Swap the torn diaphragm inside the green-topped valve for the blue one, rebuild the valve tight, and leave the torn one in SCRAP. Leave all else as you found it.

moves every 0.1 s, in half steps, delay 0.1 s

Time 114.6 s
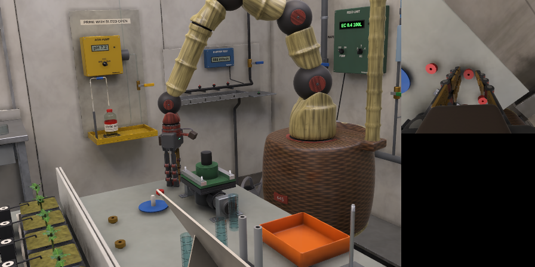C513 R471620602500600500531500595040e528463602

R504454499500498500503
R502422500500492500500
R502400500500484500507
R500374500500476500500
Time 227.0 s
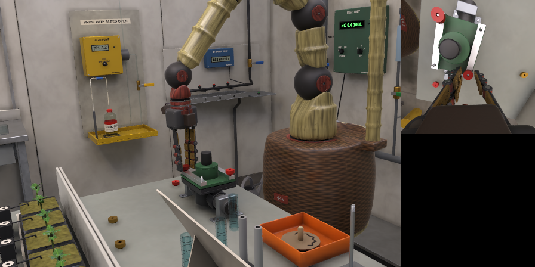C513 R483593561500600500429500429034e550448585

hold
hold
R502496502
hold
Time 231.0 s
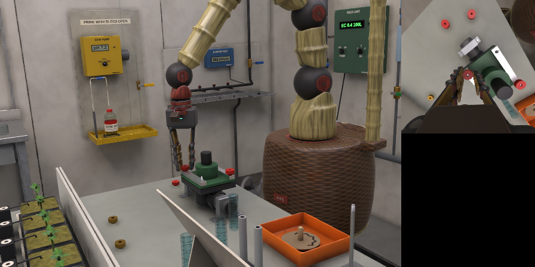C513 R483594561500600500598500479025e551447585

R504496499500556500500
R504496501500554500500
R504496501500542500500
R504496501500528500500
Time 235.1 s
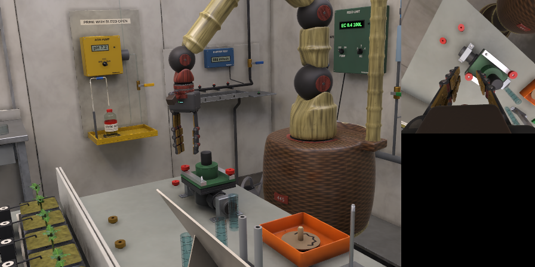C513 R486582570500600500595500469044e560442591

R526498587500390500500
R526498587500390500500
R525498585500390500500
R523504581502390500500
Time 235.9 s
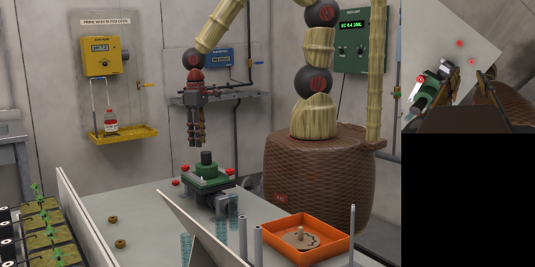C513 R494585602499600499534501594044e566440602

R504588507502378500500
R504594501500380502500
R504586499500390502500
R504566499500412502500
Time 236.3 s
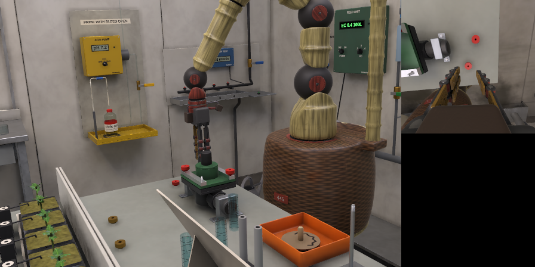C513 R495600605501600500461501592044e553447603

R502542500500440502500
R504518499498470502500
hold
hold
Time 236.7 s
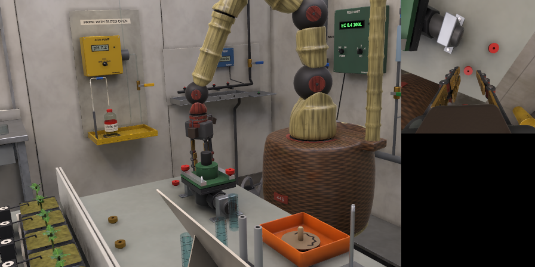C513 R495614605500600500418500557044e545453603

hold
R502498500
hold
hold
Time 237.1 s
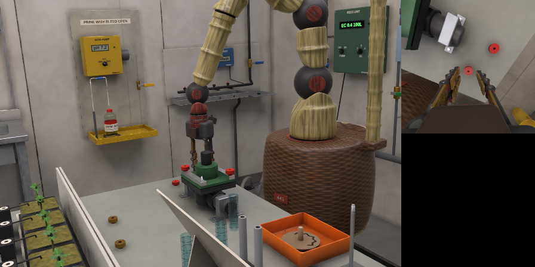C513 R495613605500600500418500557044e546453603

hold
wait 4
R504512499
R502528500
R502534500
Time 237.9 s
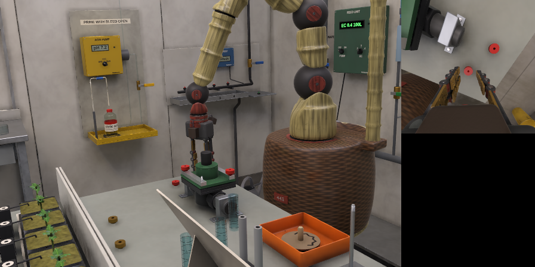C513 R495614605500600500418500557044e545453603

R500524500
R504512499
hold
hold
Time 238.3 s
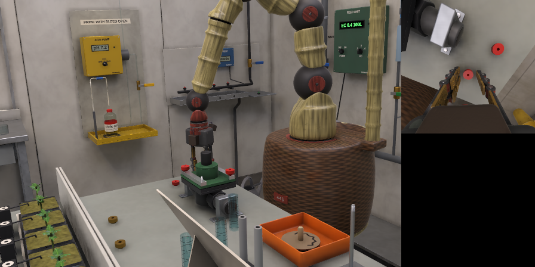C513 R495620605500600500418500557044e541457603

R504496499500500500477
hold
hold
hold
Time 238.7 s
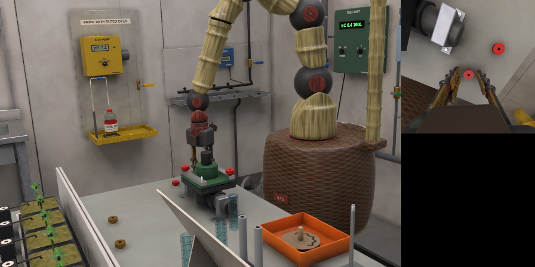C513 R495620605500600500418500557043e541457603

hold
hold
hold
hold
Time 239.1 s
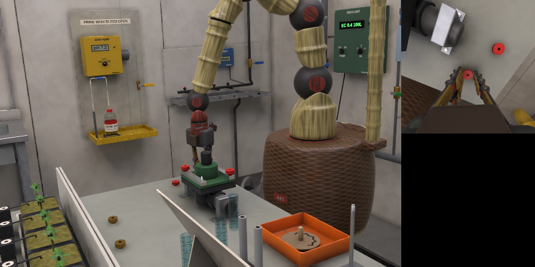C513 R495620605500600500418500557026e541457603

R502496502500500500493
R502496502500500500504
hold
R502498500
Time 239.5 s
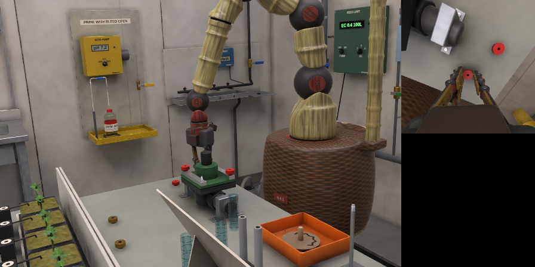C513 R495620605500600500418500557025e541457603

hold
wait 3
R502484500
R502470500500496500500
R502442500500478500500
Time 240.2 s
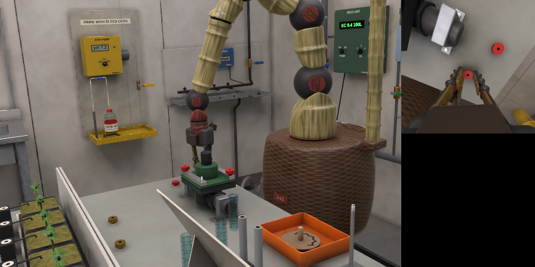C513 R495619605500600500418500557025e541456603

R504416499500454500500
R500388500500434500500
R502374498500422500500
R504376487500416500500
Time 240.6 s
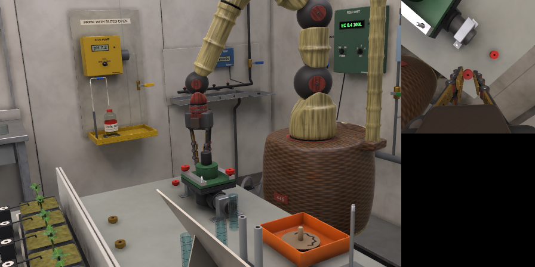C513 R495601605500600500404500527025e553448603

R511392471500416498500
R518428439500416498500
R525460411500416498500
R533484389500418498500
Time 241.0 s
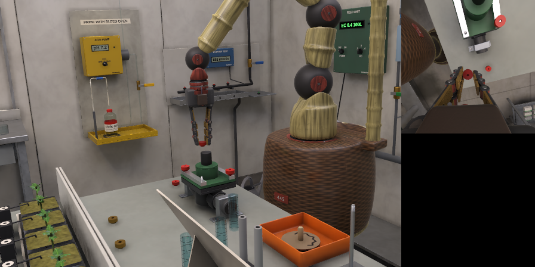C513 R497583597500600501405500470025e569439600

R534494385498422498500
R531506400496428499500
R525518423496436499500
R516530456496450499500
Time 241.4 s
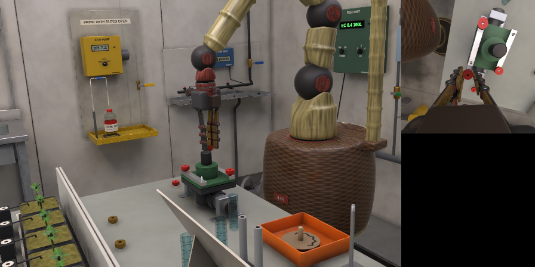C513 R503583576500600501432501426025e573438595

R507532482498466500500
R502522498498482500500
hold
hold
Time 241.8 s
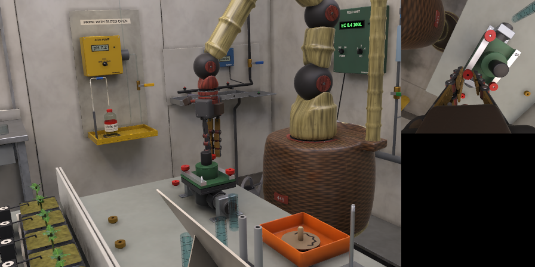C513 R504589571500600500449500414025e569440592

hold
hold
hold
hold
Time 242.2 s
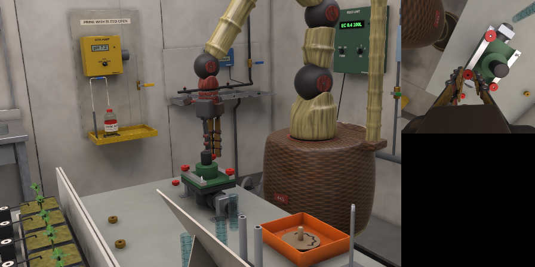C513 R504588571500600500449500414025e569440592

hold
hold
R500498502
hold
hold
R500496502
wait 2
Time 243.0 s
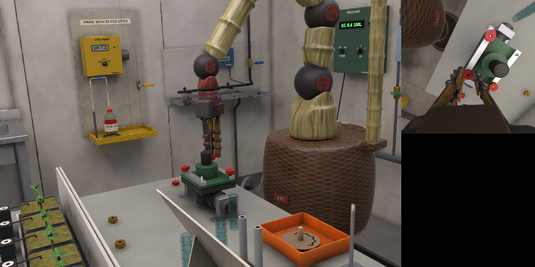C513 R504589572500600500449500414025e569440592

R502498502500492500500
R503500504500476500500
R503504504498462500500
R503508504498458500500
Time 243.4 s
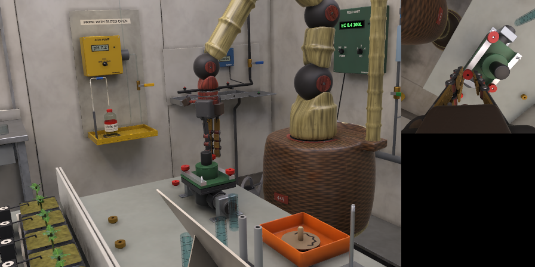C513 R504589572500600500459500409025e569440592

R503510504500458500500
R502510502500458500500
R502508502500458500500
R502508502500458500500
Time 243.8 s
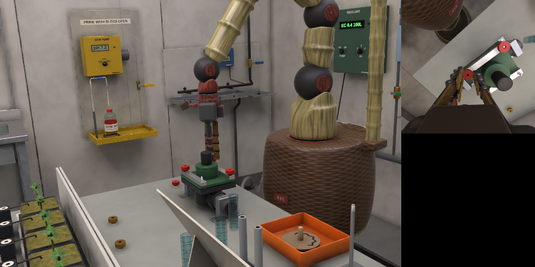C513 R504591572500600500487500401025e567441592

R502506502500466500500
R502502502500482500500
hold
hold
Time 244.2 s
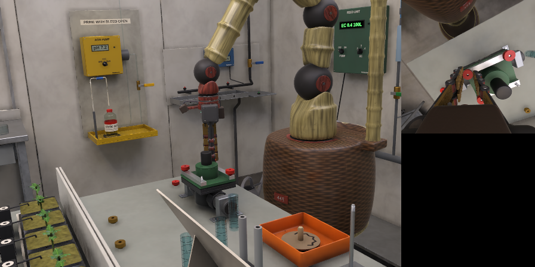C513 R504592572500600500506500400025e566441592

R502500502500548500500
R502500502500598500500
R502500502500628500500
R502500502500630500500
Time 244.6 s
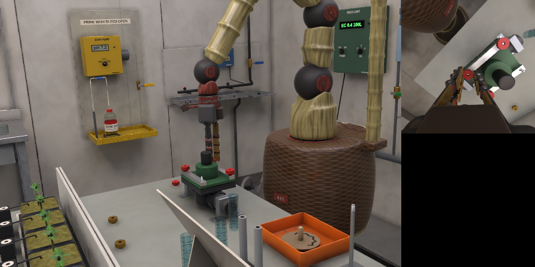C513 R504593572500600500465500406025e566442592

R502500502500632500500
R502500502502632500500
R502500502502632500500
R502500502502630500500
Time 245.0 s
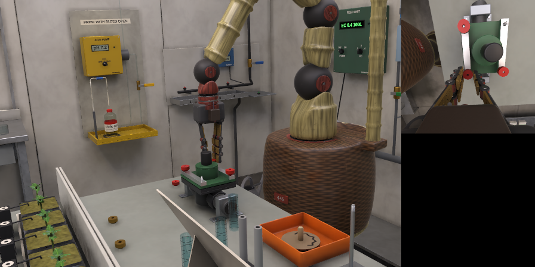C513 R504593572500600500405500468025e566442592

R502500502500630500500
R500500502500630500500
R500500502500632500500
R500500502500632500500
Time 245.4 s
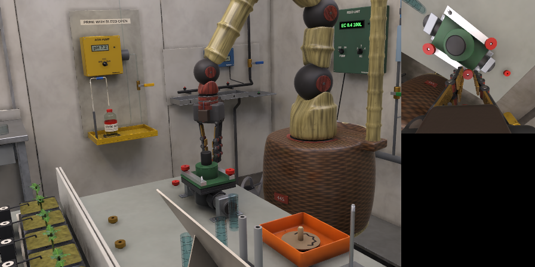C513 R504593572500600500415500553025e566442592

R500500502500632500500
R500500500502630500500
R500500500502630500500
R500500502500632500500
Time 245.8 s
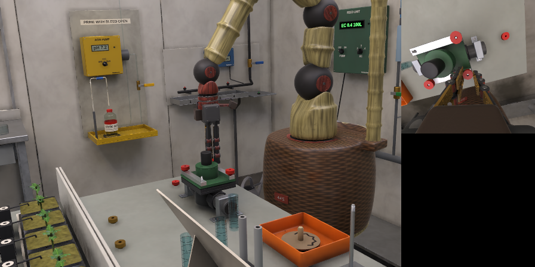C513 R504593572500600500489500599025e566442592

R502500502500632502500
R502500502502632502500
R500500502502630502500
R500500502500630500500
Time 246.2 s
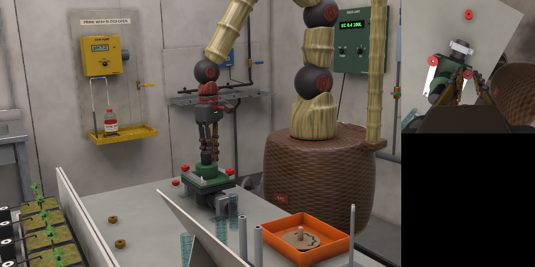C513 R504593572500600500571500571025e566442592

R500500502500632500500
R500500502502632500500
R500500502502632500500
R500500502502630500500
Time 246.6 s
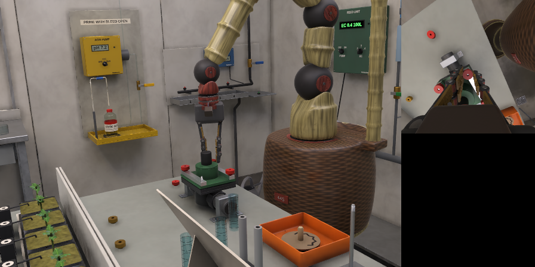C513 R504593572500600500600500501025e566442592

R500500502502630502500
R500500502502622502510
R502500502500582500509
R502500502500536500500
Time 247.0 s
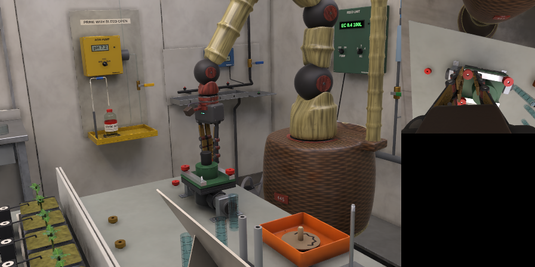C513 R504593572500600500558500419025e566442591

hold
hold
hold
hold
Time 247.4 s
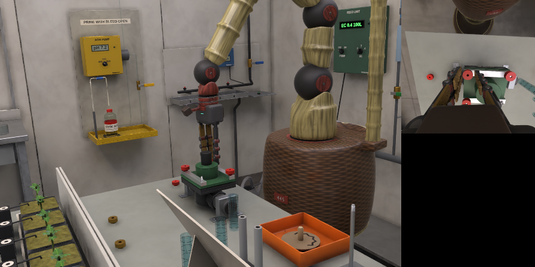C513 R504593572500600500552500415034e566442591

hold
R500496502500452500500
R500496502498402500500
R500498502498372500500
R502498502498370500500
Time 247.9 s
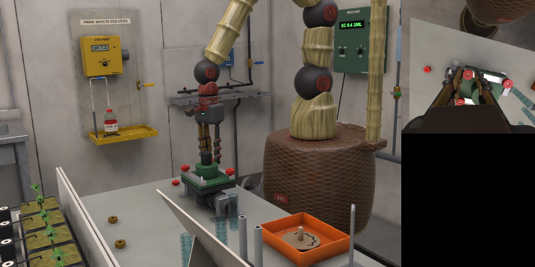C513 R504593572500600500576500435034e566442591

R502498502500370500500
R502496502500372500500
R500496502500372500500
R500496502498370500500
